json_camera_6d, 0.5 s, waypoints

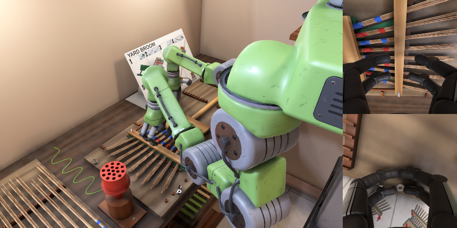R 12 -60 1299, 2 80 60, -25 59 -77, 0, tips 18 -8 130, 18 5 130, -18 14 130, -18 -13 130. L -47 89 966, 1 79 61, -64 48 -61, 41, tips 18 33 134, 18 -24 131, -18 -25 131, -18 24 131. Base. Camera 748, -2 -80 -60
{"right": {"position": [0.012, -0.060, 1.299], "rotation": [0.969, 0.132, -0.209, -0.246, 0.586, -0.772], "gripper": 0.000, "thumb": [0.018, -0.008, 0.130], "index": [0.018, 0.005, 0.130], "middle": [-0.018, 0.014, 0.130], "ring": [-0.018, -0.013, 0.130]}, "left": {"position": [-0.047, 0.089, 0.966], "rotation": [0.770, 0.382, -0.511, -0.638, 0.475, -0.606], "gripper": 0.041, "thumb": [0.018, 0.033, 0.134], "index": [0.018, -0.024, 0.131], "middle": [-0.018, -0.025, 0.131], "ring": [-0.018, 0.024, 0.131]}, "base": [0.000, 0.000, 0.000]}

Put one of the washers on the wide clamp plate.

{"right": {"position": [0.011, -0.059, 1.300], "rotation": [0.969, 0.132, -0.209, -0.247, 0.585, -0.773], "gripper": 0.000, "thumb": [0.018, -0.005, 0.128], "index": [0.018, 0.000, 0.128], "middle": [-0.018, 0.009, 0.128], "ring": [-0.018, -0.008, 0.128]}, "left": {"position": [-0.047, 0.089, 0.966], "rotation": [0.769, 0.375, -0.518, -0.640, 0.472, -0.607], "gripper": 0.025, "thumb": [0.018, 0.021, 0.131], "index": [0.018, -0.019, 0.131], "middle": [-0.018, -0.020, 0.131], "ring": [-0.018, 0.020, 0.131]}, "base": [0.000, 0.000, 0.000]}
